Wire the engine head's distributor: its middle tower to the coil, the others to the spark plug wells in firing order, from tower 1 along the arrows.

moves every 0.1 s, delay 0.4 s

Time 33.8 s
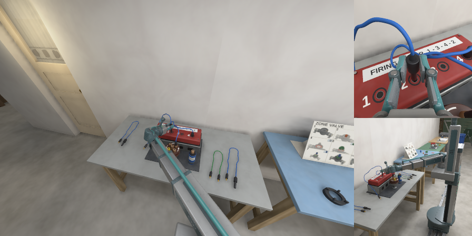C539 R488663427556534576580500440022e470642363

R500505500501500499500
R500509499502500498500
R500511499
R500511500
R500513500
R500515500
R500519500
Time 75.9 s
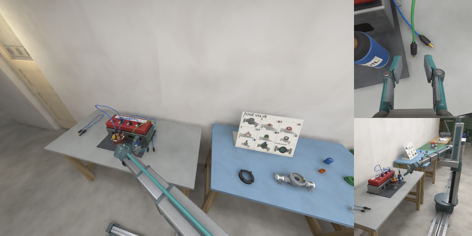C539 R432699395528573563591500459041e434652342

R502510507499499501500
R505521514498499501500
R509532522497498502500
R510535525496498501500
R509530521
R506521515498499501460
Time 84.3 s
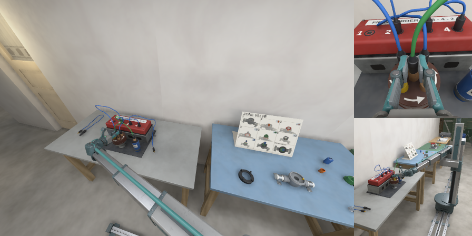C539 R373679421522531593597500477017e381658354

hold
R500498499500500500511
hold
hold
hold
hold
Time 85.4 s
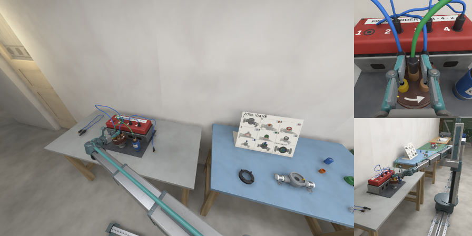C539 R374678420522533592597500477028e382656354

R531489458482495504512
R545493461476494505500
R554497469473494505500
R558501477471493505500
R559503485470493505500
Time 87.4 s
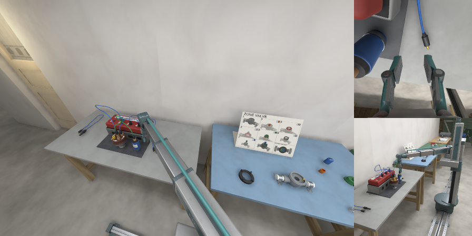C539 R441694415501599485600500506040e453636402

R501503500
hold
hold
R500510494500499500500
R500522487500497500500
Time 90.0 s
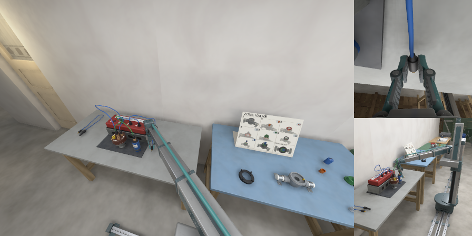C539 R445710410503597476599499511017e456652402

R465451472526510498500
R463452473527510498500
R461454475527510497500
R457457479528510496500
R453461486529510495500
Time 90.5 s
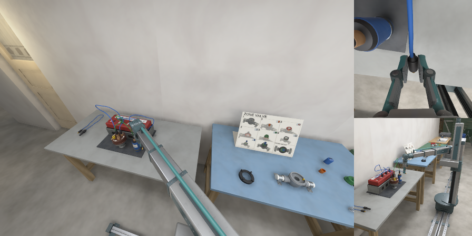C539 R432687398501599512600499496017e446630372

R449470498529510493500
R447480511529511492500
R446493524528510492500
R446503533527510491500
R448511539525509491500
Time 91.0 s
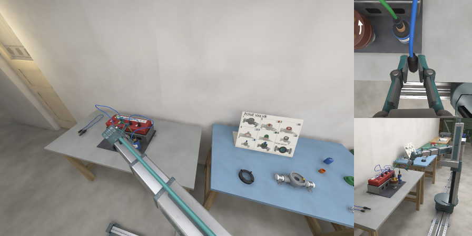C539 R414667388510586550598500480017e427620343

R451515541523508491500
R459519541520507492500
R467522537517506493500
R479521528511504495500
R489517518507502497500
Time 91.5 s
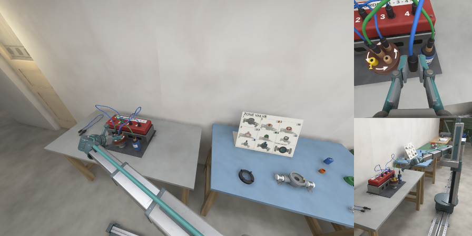C539 R390664397529556577594500465017e395631340

R497510508
R500504503
hold
hold
hold
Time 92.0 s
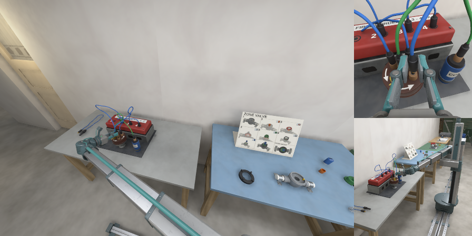C539 R377673411540534585590500457017e375650350

hold
hold
R501503500
R501506500500500499500
R501509500
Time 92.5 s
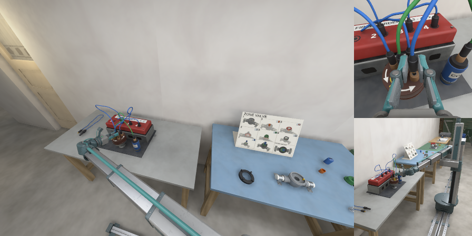C539 R377674412540533585590500457017e375652351

R500510500
R500512500
R500514500
R500516500
R500518500
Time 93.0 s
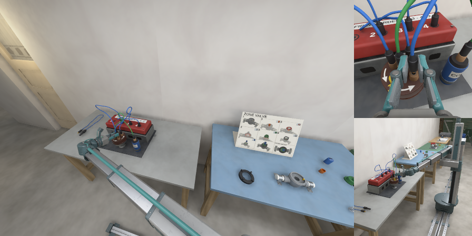C539 R377675412540533585590500457017e375653351

R500520500
R500523501
hold
hold
R500510500
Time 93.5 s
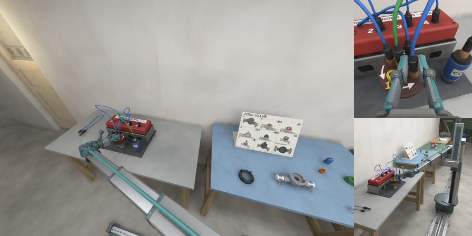C539 R377680413540532586590500457017e375658351

R500502500
R500498500
R500495500
hold
R500495500
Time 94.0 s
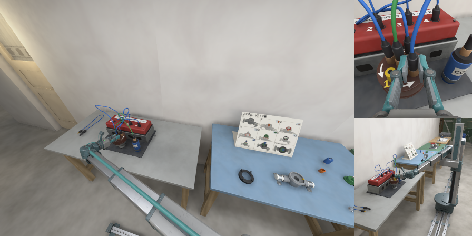C539 R376682413541530586590500457018e374661351

R500495500501500500500
hold
hold
R500495499502500500510
hold
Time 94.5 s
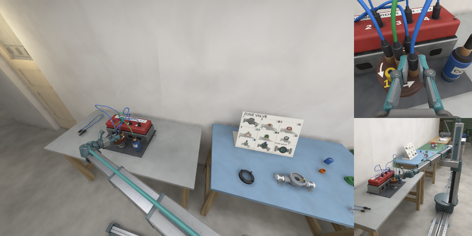C539 R377681412541534585590499457017e375658350

R500498499
hold
R499502499
R497498494
R495494486498499501500
R494488473494498503500
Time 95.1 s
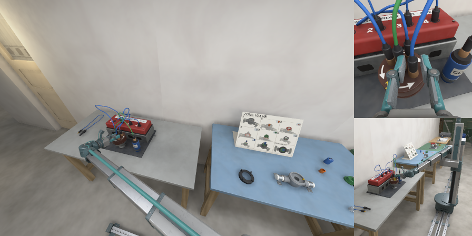C539 R377680412541533585590500457028e375658351

R496483463489497505500
R504483463483496507500
R512487471479495509500
R514494486476494510500
R509502498476494510500
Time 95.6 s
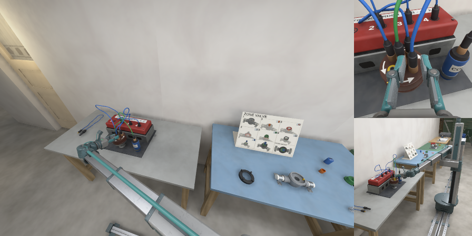C539 R376678408539535585591500458028e375655347

R498510509479494509500
R488515514483495507500
R485515513489497504500
R487511509
R492506504
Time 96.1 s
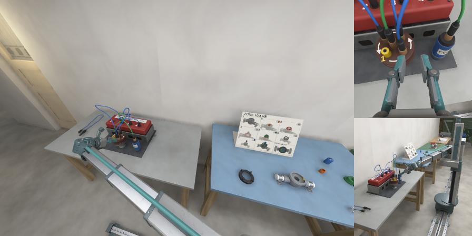C539 R379674397527564572594500465028e385636343

R497503501499500500500
R499501500
hold
hold
B500501500
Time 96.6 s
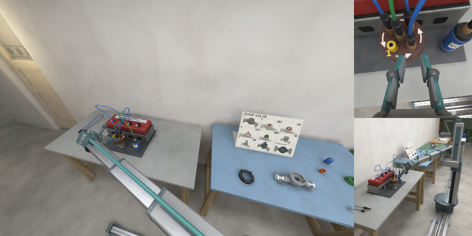C539 R375679402520576562595500469028e384634353

B500504500
B500510500
B500517500
B500524500
B500530500
B500537499
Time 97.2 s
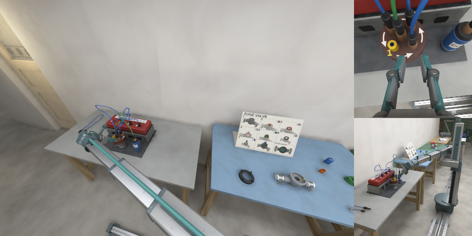C539 R374679402520576561595500469028e383635353

B500543499
B500548499
B500553500
B500558500
B500562499
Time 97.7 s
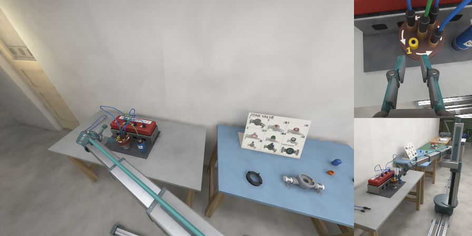C539 R374679402520576562595500469028e383635353

B500565499
B500568499
B499571499
B499572499
B500573500
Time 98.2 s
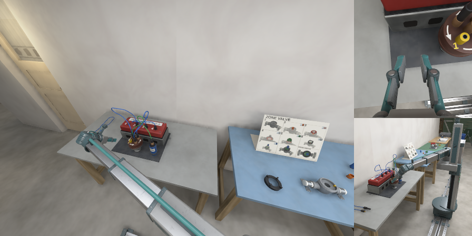C539 R374679402520576562595500469028e383635353

B500573500
B500572499
B499571499
B499569499
B500567499
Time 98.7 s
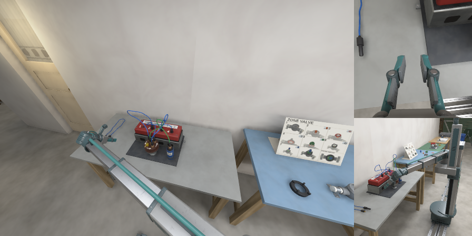C539 R374679402520576561595500469028e383635353

B500564499
B499560499
B499555500
B500550500
B500545500
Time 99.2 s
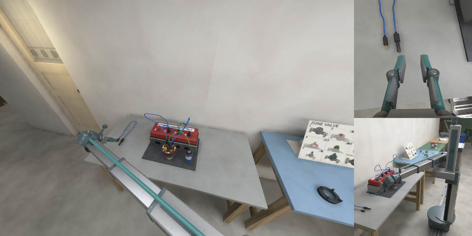C539 R374679402520576561595500469028e384634353

B499540499
B499534499
B500527500
B500520500
B500513500
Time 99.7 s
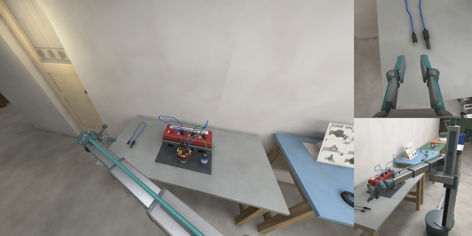C539 R374679402520576561595500469028e384634353

B500507500
hold
hold
hold
hold
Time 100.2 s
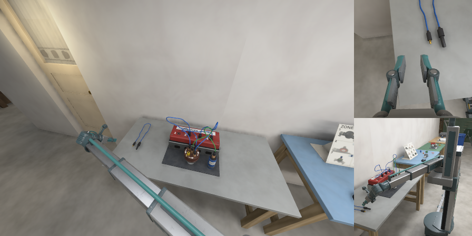C539 R374679402520576561595500469028e384634353

R507504506499500500516
R516507513497499501500
R529511524490498503500
R538512533483497506500
R543512536476495508500
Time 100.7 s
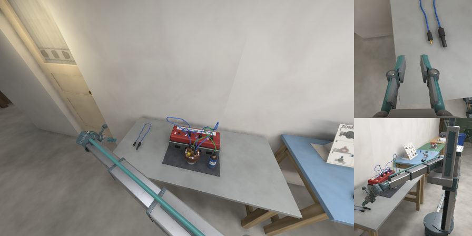C539 R374679402520576561595500469028e383635353

R543510536473494508500
R540508533471494508500
R536506531470494508500
R533506528470494508500
R532509527470494507500
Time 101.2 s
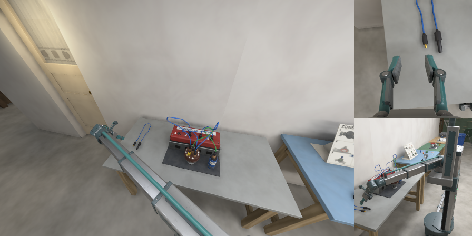C539 R386683412514587548596500472044e397633369

R532517524470494506500
R532525523470494505500
R529534518473495504500
R524539513478496503500
R515535506486497502500
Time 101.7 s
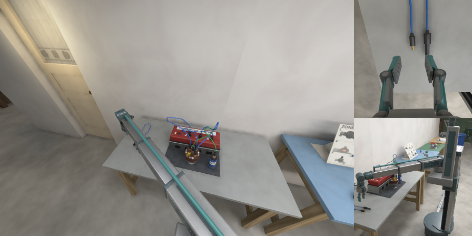C539 R402687426501600505598500481044e417630404

R508525502
R503513500
hold
hold
R500501500
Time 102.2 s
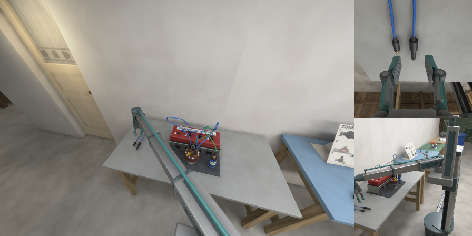C539 R414701433497595468599500489044e429645430

hold
R500502499
R498510494499502500500
R497521489499503500500
R496533485500504500500
R496539485500504500500
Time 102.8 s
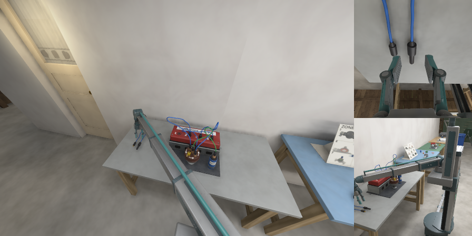C539 R414704434497594467599500490044e430648431

R497534489
R498525493500501500460
R499513498500500500460
R500505499500500500460
R500502500500500500463
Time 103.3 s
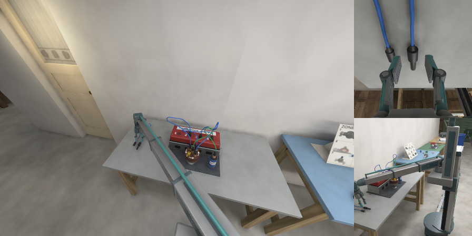C539 R413714429496594467599500485044e430657427

hold
hold
R501499500501500500500
R504491499503501500500
R510480497506501499500
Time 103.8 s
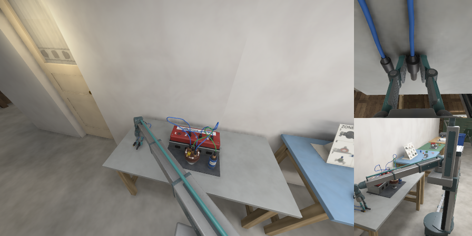C539 R413720428495594466599499484023e429663426

R522466494513502498500
R535457491520503496500
R545454488525505495500
R550455486528505493500
R552457486529505492500
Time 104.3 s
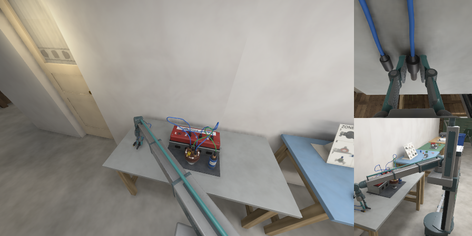C539 R414718427495595469599500484022e431660424

R553458486530505492500
R554459486531505492500
R555459486531506491500
R555459486531506490500
R555459486530506490500
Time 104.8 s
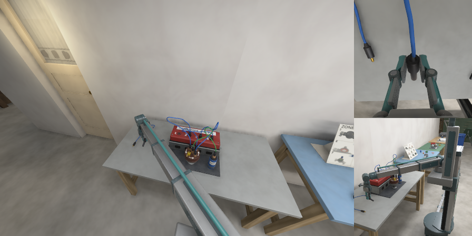C539 R433699423502600505597500477022e446640399

R556460486529505489500
R557461486529505489500
R559463488529505488500
R561466491528505488500
R563473497526505489500
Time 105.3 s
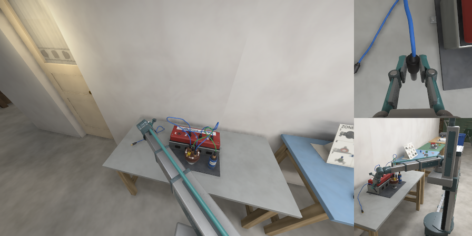C539 R457681417516586548595500469022e463631369

R564481505524505489500
R560490515520504491500
R552496522515503493500
R537501523509502496500
R522503519505501498500
